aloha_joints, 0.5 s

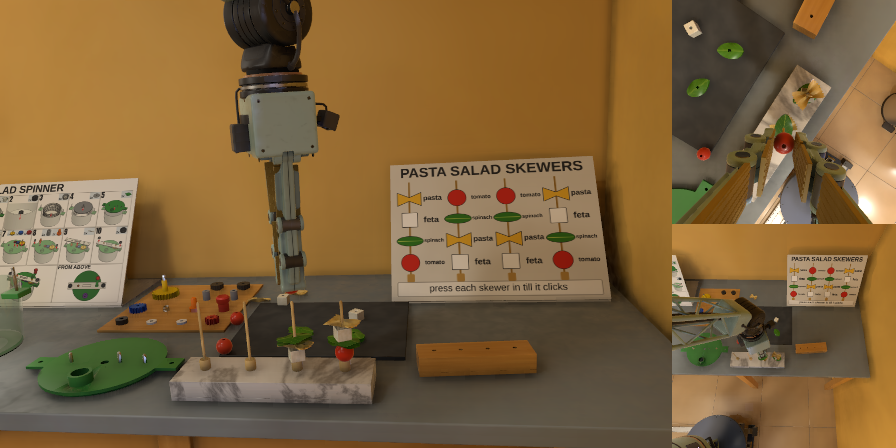R joints -19 27 115 0 38 28, 649 217 183, 0 0 -100, -15 -99 0, 25. Torso joints 155. Base. Camera 405 -496 404, 40 89 -21, 90 -42 -6
[-0.336, 0.464, 2.014, 0.001, 0.664, 0.482, 0.14, 0.155, 0.000, 0.000, 0.000]

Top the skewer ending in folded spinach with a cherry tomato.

[-0.338, 0.483, 2.027, 0.001, 0.631, 0.484, 0.00, 0.155, 0.000, 0.000, 0.000]
